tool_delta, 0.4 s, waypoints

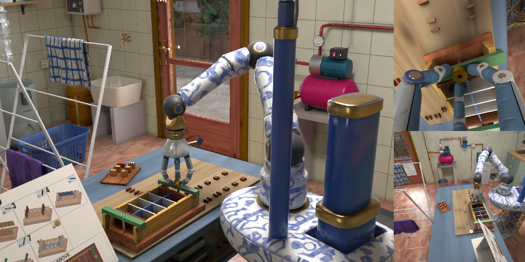R -80 673 1445, 1 100 -2, 4 -2 -100, 31, tips 0 -23 147, 21 12 147, -21 12 147. Base. Camera 785, -1 33 94, 100 2 0

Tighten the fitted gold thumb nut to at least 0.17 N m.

R500501501500500403499i499500500m500500500
